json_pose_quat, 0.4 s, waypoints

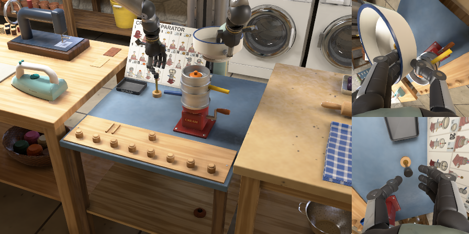R 268 -120 146, -14 1 -99, -99 9 14, 35, tips 0 -27 145, 23 26 147, 0 26 146, -23 26 147. L 389 230 352, -48 -30 -82, 69 44 -57, 0, tips 0 8 142, 23 -11 146, 0 -7 147, -23 -11 146. Base. Camera 1735 573 1010, -76 -31 -58, -37 93 -1
{"right": {"position": [0.268, -0.120, 0.146], "rotation": [0.050, 0.674, -0.735, -0.050], "gripper": 0.035, "thumb": [0.000, -0.027, 0.145], "index": [0.023, 0.026, 0.147], "middle": [0.000, 0.026, 0.146], "ring": [-0.023, 0.026, 0.147]}, "left": {"position": [0.389, 0.230, 0.352], "rotation": [0.147, -0.461, -0.837, 0.257], "gripper": 0.000, "thumb": [0.000, 0.008, 0.142], "index": [0.023, -0.011, 0.146], "middle": [0.000, -0.007, 0.147], "ring": [-0.023, -0.011, 0.146]}, "base": [0.000, 0.000, 0.000]}

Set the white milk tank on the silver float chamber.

{"right": {"position": [0.268, -0.120, 0.145], "rotation": [0.049, 0.674, -0.735, -0.051], "gripper": 0.036, "thumb": [0.000, -0.028, 0.145]}, "left": {"position": [0.490, 0.173, 0.367], "rotation": [0.152, -0.468, -0.830, 0.262], "thumb": [0.000, -0.020, 0.124], "index": [0.023, 0.010, 0.135], "middle": [0.000, 0.018, 0.132], "ring": [-0.023, 0.011, 0.135]}}
